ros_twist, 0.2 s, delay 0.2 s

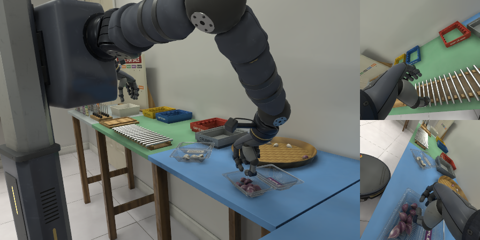R 269 -453 27, 0 0 -100, 52 86 0, 8, tips 18 29 107, 18 61 108, 6 44 68, -10 42 60, -22 40 54. L 420 220 185, 0 0 -100, -100 0 0, 60, tips 15 -10 124, 21 -84 125, 4 -84 125, -12 -85 122, -27 -87 109. Camera -387 -807 352, 73 65 -22, 66 -75 -5

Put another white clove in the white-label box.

right_twist: {linear: {x: 0.170, y: 0.092, z: 0.052}, angular: {x: -0.13, y: 0.11, z: -0.62}}
right_gripper: {position: 0.019}
right_thumb: {thumb_x: 0.000, thumb_y: 0.000, thumb_z: 0.000}
right_index: {index_x: 0.000, index_y: 0.000, index_z: 0.000}
right_middle: {middle_x: 0.000, middle_y: 0.000, middle_z: 0.007}
right_ring: {ring_x: 0.000, ring_y: -0.002, ring_z: 0.011}
right_little: {little_x: 0.002, little_y: -0.005, little_z: 0.003}
left_twist: {linear: {x: 0.000, y: 0.000, z: 0.000}, angular: {x: 0.00, y: 0.00, z: 0.00}}
left_gripper: {position: 0.060}
left_thumb: {thumb_x: 0.000, thumb_y: 0.000, thumb_z: 0.000}
left_index: {index_x: 0.000, index_y: 0.000, index_z: 0.000}
left_middle: {middle_x: 0.000, middle_y: 0.000, middle_z: 0.000}
left_ring: {ring_x: 0.000, ring_y: 0.000, ring_z: 0.000}
left_little: {little_x: 0.000, little_y: 0.000, little_z: 0.000}
